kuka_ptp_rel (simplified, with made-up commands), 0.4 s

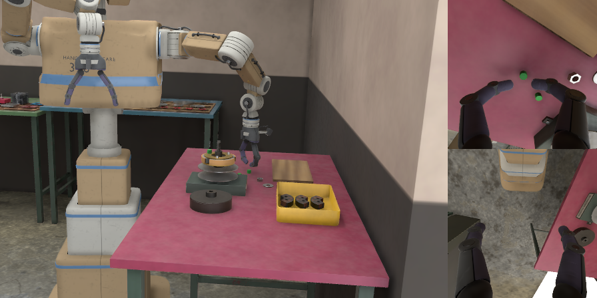R joints 127 -9 -98 98 -70 33 111, 284 7 280, 0 0 -100, 0 100 0, 126, tips 0 -74 146, 0 74 147. L joints 94 32 125 117 55 -13 -35, 119 537 28, 0 -1 -100, 94 34 0, 28, tips 0 22 130, 0 -22 131. Torso joints 540. Base. Camera 1871 270 513, -97 10 -23, 9 100 3

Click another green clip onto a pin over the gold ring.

R: PTP_REL {A1 0.02, A2 -0.10, A3 -0.01, A4 -0.11, A5 -0.01, A6 0.04, A7 -0.02}
L: PTP_REL {A1 -1.84, A2 0.46, A3 2.08, A4 -1.93, A5 -0.85, A6 -0.73, A7 1.34}
L: GRIP(28.0)
